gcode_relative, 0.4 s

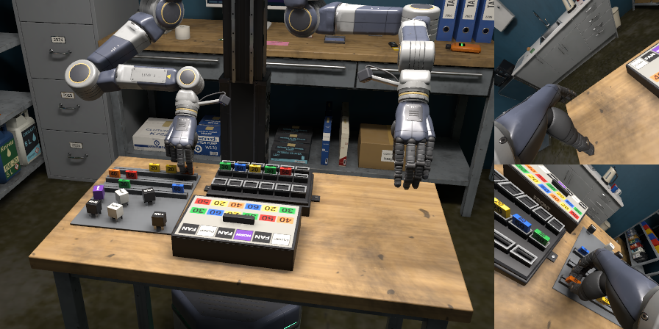R 356 -66 921, 0 0 -100, 100 2 0, 4, tips 15 37 124, 24 56 126, 6 56 125, -10 40 64, -21 39 58. L 548 455 1071, 0 -1 -100, -100 -1 0, 96, tips 15 12 123, 21 -106 124, 4 -106 125, -13 -107 122, -28 -104 102. Base. Camera 1526 317 1566, -87 -16 -46, -19 98 0

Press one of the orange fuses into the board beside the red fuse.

T1 G91 G1 X0.6 Y0.3 Z17.1 A0.0 B0.0 C0.0 S0.0
T1 M100 (thumb) 0.1 1.9 -0.9
T1 M100 (index) -0.3 -1.9 -0.7
T1 M100 (middle) 0.1 -1.5 -0.4
T1 M100 (ring) 0.1 -0.1 -4.3
T1 M100 (little) 1.0 1.0 -3.2
